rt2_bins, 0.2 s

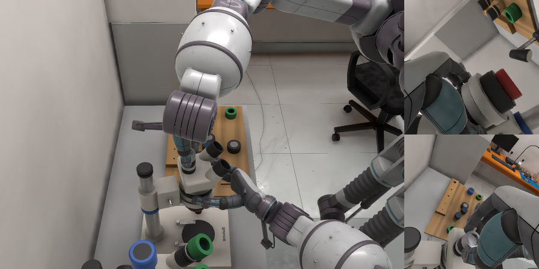R 647 218 1189, 3 0 -100, -14 -99 -1, 25, tips 21 33 153, 34 78 154, 9 79 154. L 621 215 1066, 99 -4 10, 4 100 0, 82, tips 21 -8 153, 33 -109 155, 9 -110 154. Base. Camera 618 868 1893, 0 -71 -70, -100 1 0

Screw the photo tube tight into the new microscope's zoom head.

0 128 128 128 130 128 54 232 128 128 128 128 128 128 128 128 128 128 128 128 128 128 128 112 128 128 128 128 128 128 128 128 128 128 128 128
